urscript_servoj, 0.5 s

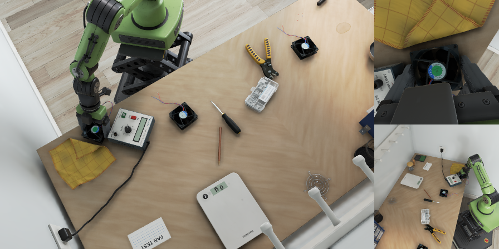R joints 90 56 -25 100 -21 5 3, -84 -487 21, -4 -34 -94, -99 13 0, 87. Torso joints 158. Camera 388 -874 1148, -11 39 -92, 98 20 -3
servoj([1.5639, 0.9754, -0.4317, 1.7537, -0.3737, 0.0793, 0.0530])
rq_move(20)
set_torso([0.158])

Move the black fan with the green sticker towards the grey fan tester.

servoj([1.6588, 0.8774, -0.4606, 1.8374, -0.5783, 0.0716, -0.3476])
rq_move(66)
